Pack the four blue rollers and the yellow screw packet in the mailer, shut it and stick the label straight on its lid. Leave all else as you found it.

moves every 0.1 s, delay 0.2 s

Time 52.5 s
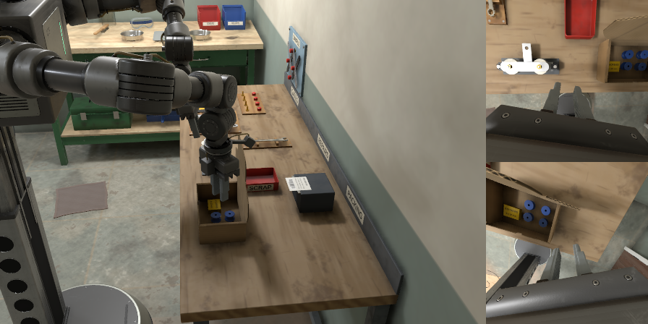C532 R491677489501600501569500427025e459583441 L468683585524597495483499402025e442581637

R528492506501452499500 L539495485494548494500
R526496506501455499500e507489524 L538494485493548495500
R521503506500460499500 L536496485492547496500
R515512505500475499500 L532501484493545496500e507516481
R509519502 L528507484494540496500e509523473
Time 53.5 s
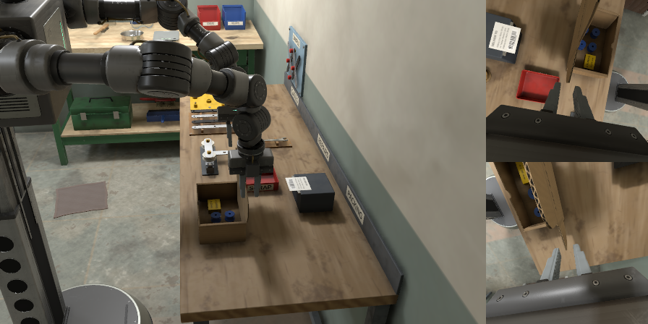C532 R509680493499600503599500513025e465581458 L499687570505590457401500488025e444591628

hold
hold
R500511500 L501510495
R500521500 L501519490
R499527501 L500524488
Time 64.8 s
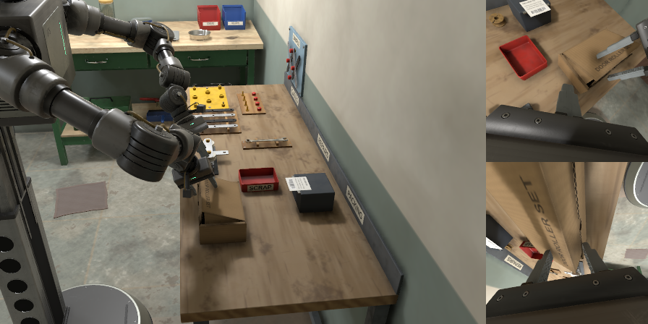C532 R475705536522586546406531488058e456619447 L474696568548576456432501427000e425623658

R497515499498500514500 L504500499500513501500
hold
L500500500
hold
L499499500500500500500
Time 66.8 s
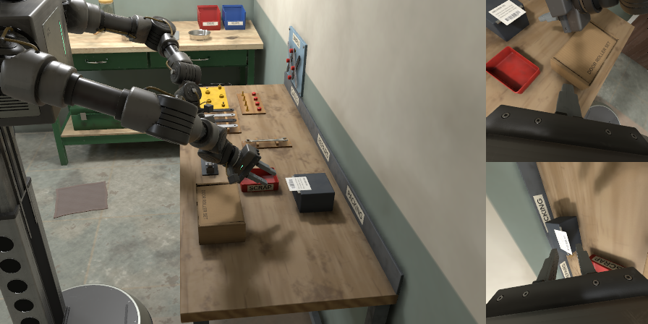C532 R528697542583554514446584495034e464617479 L477695567534577446415500447000e427619658

R501499499500500498500
hold
R500500500
R501506501
R504516500
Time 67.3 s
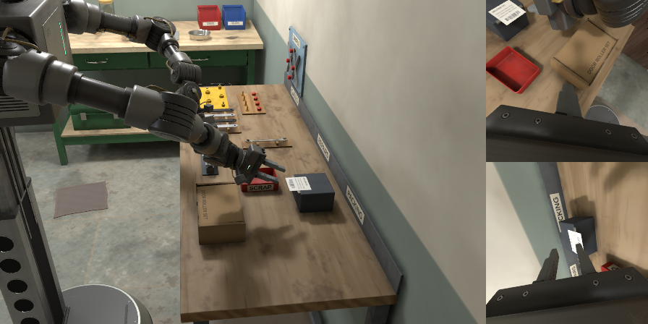C532 R534695543589544511456590495034e463618484 L477695567534577446415500447000e427619658

R507525500
R510528500
R514523501
R518515503
R520508503e489517515
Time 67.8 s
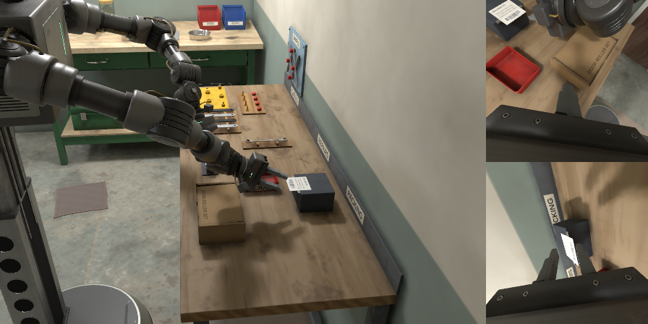C532 R537704543589544511456590495034e461625489 L477695567534577446415500447000e427619658

R518504502
R513502501
hold
hold
hold
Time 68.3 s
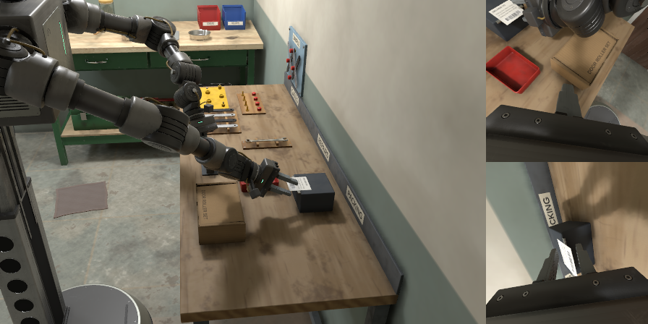C532 R545708544589544511457590495034e456632496 L477695568534577446415500447000e427619658

R500500499500500500466
hold
hold
hold
hold
hold
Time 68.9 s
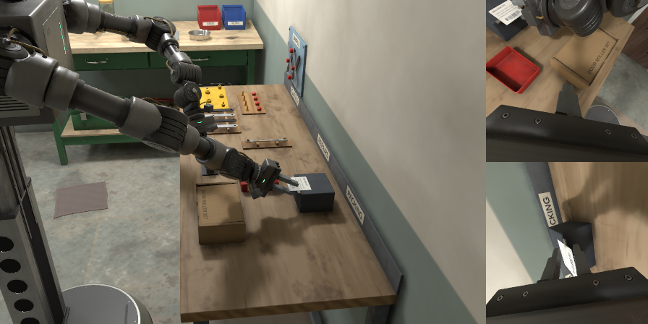C532 R546708544589544512456590495017e456633497 L477695567534577446415500447000e427619658

R499500500496500500500
R499499501490500499500
R499498501485500498500
R499498501483500498500
R499498501483500498500
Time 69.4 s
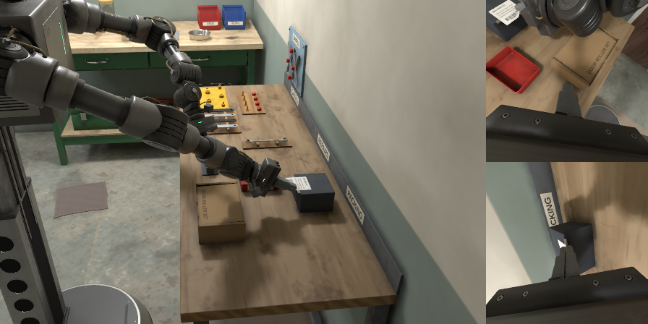C532 R546708544589544509457590489000e455632498 L477695567534577446415500447000e427619658

R499498501483500498500
R498495502
R495488503501500500500
R488482502512500501500
R480478499518499502500e523472457
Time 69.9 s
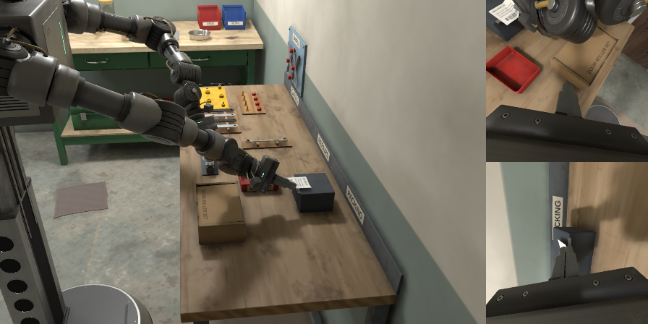C532 R546707545591542498460585466000e453633506 L477695568534577446415500447000e427619658

R476480494519500502500e518475456
R477483493518500502500
R483489495514500502500
R493494497508500501500
R498498500
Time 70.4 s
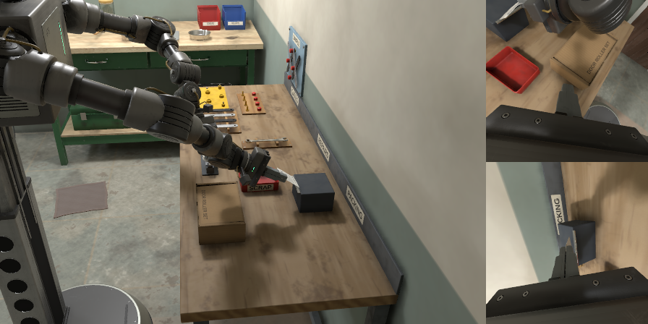C532 R537698544590544508457590488000e462622488 L476695567534577446415500447000e427619658

hold
hold
R486500492499500503500
R471500483499500507500
R454499472499500511500e501491455
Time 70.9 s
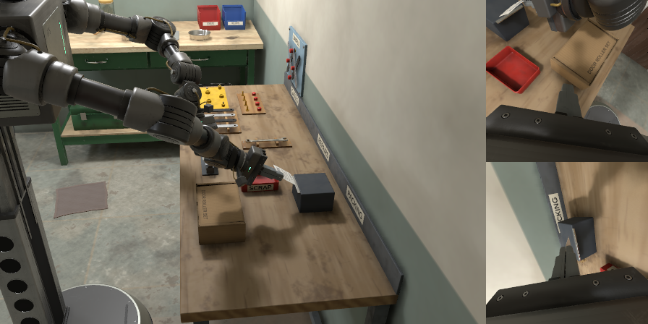C532 R535697543589544511456590495000e462620484 L477695568534577446415500447000e427619658

R444498467499500514500e497495448
R437497465498500515500e491502445
R438498466498500515500e485512448
R444500470498500513500e482518458
R452505475499500510500e481521469
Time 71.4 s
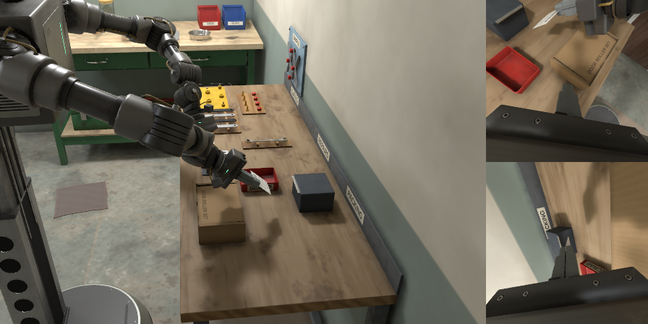C532 R513697531579560510441580493000e462618464 L477695567534577446415500447000e427619658

R463510484499501506500e487518483
R472515491 L501500498
R480517496 L504502488
R485518498 L507504478
R490518498 L508504472
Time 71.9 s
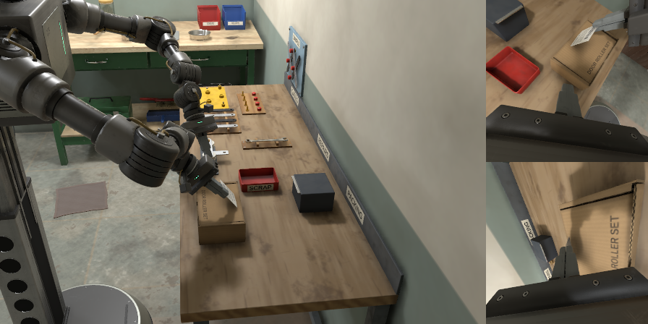C532 R491700520570571509430571492000e455626450 L477695567534577446415500447000e427619658

R493517498 L508503474
R496511499 L505502483
hold
hold
hold
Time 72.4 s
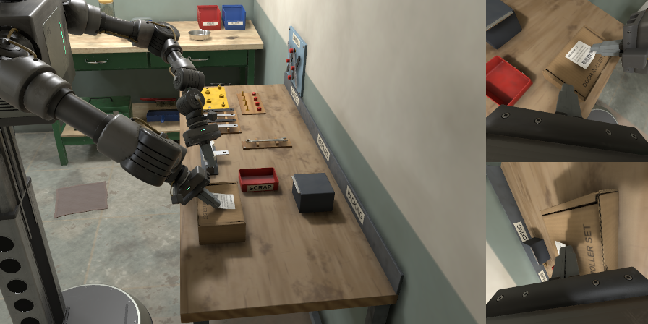C532 R486708519570571508430571492000e455626453 L480697556534577446415500447000e432621648

hold
L507501488
L513503475
R500500499 L521506460
L525508451
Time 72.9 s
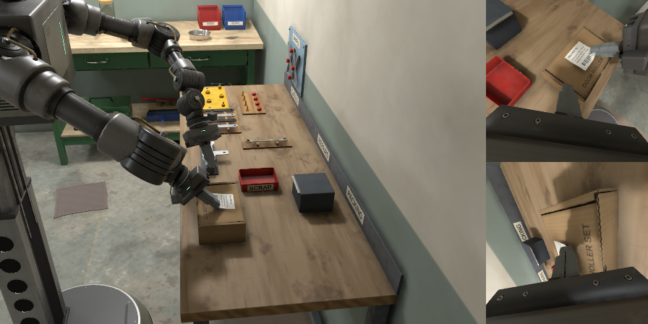C532 R486708520570571508430571492000e455626453 L481697555534577446415500447000e432621646

L527508447
L525509450
L518513463
L511517476
L505518489
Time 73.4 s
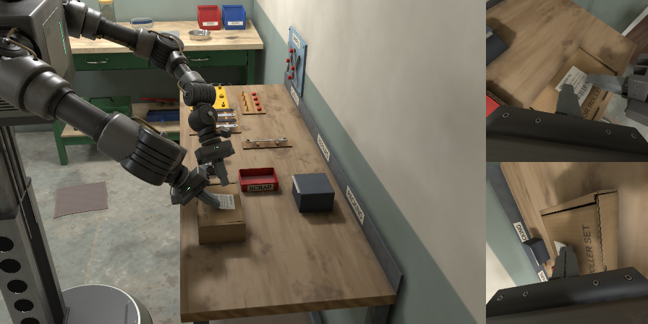C532 R486708519570571508430571492000e455626453 L493701533534577445415500447000e439624620

L502515497
L500512501
L500508501
hold
hold
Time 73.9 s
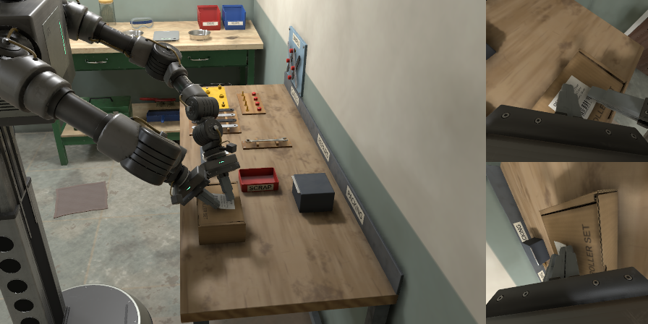C532 R486708520570571508430571492000e455626453 L496708526534577446415500447000e437629609

R500500500500500500512
R500499500
hold
R498498500 L500503500
R492494499
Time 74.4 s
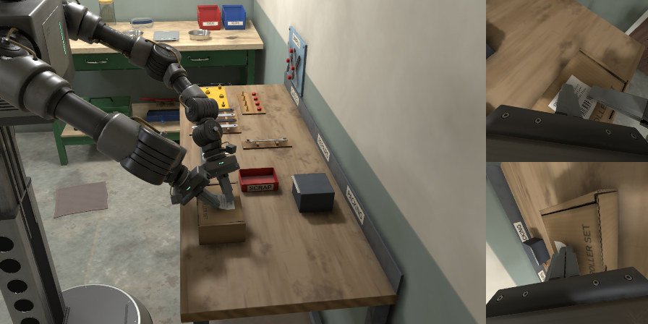C532 R486708520570571508430571492007e455626453 L496709526535576445415500447000e437629609

R487489497
R491489492
R501491485 L500502500
R515495475500499500500 L500498500
R525499467 L498495500
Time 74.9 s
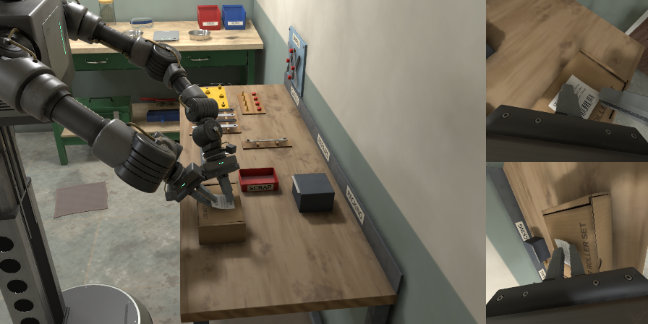C532 R482704518570571508430571492012e453629449 L496709526535576445415500447000e437629609

R528502465 L489495499
R523507470 L480499498
R513512481e495499488 L482504498
R505515493e495509496 L491507502
R500512498 L497506513
